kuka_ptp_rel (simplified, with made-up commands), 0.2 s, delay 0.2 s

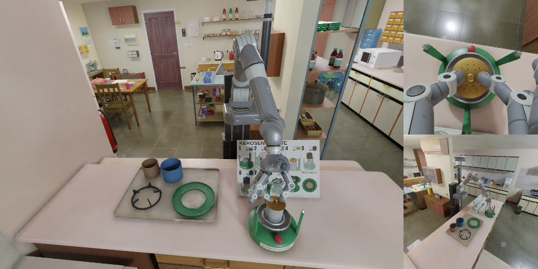R joints 9 34 18 107 134 -17 -38, 726 52 1129, 50 1 -86, 2 -100 0, 20, tips 0 -22 176, 30 103 172, 0 21 178, -30 103 173. Torso joints 955. Base. Camera 1284 -190 1761, -86 -6 -51, -3 100 -7

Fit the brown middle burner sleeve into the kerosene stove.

PTP_REL {A1 2.31, A2 -1.11, A3 2.97, A4 -0.50, A5 2.44, A6 -2.62, A7 -1.61}
GRIP(23.7)
SET_index({index_x 0.0, index_y 5.6, index_z -4.6})
SET_ring({ring_x 0.0, ring_y 4.9, ring_z -4.1})
